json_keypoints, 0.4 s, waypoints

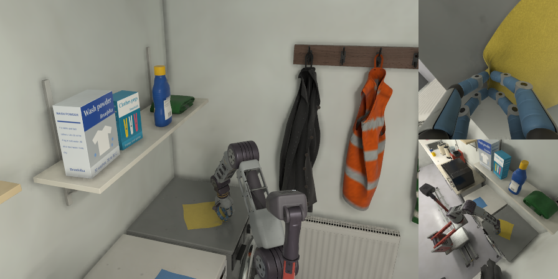R 640 -509 870, -5 -20 -98, 97 -26 0, 1, tips 18 -5 147, 18 12 147, -18 6 149, -18 -6 149. Base. Camera 123 1073 2003, 33 -86 -38, -94 -35 -2
{"arm": {"points": [645.7, -484.3, 987.3, 629.4, -505.9, 869.9, 649.8, -511.3, 869.9], "thumb": [18.3, -5.2, 147.1], "index": [18.4, 11.8, 147.3], "middle": [-18.4, 5.6, 149.0], "ring": [-18.4, -5.6, 149.0]}, "base": [0.0, 0.0, 0.000]}

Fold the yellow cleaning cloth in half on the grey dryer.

{"arm": {"points": [653.5, -485.2, 995.0, 637.4, -507.2, 877.7, 656.7, -512.3, 877.7], "thumb": [18.2, 26.3, 125.4], "index": [18.4, -32.2, 116.1], "middle": [-18.4, -40.4, 111.3], "ring": [-18.4, 40.4, 111.0]}}
